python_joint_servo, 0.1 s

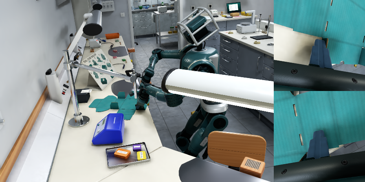R joints 86 35 -101 115 53 -80 95, 476 -121 893, 46 -8 -88, -15 -99 0, 0. L joints 82 56 -95 118 69 -48 65, 467 129 916, 38 -43 -82, -15 -90 40, 0. Torso joints 385. Base. Camera 299 1735 1715, 9 -92 -39, -99 -7 -8
right.servo_j([1.498, 0.616, -1.769, 2.001, 0.921, -1.400, 1.650])
right.gripper.move(0.000)
left.servo_j([1.429, 0.976, -1.660, 2.068, 1.196, -0.844, 1.136])
left.gripper.move(0.000)
torso.move(0.385)
base.move(0.000, 0.000, 0.000)

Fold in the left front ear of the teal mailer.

right.servo_j([1.486, 0.613, -1.774, 1.991, 0.920, -1.382, 1.648])
left.servo_j([1.447, 0.894, -1.648, 2.076, 1.151, -0.924, 1.224])
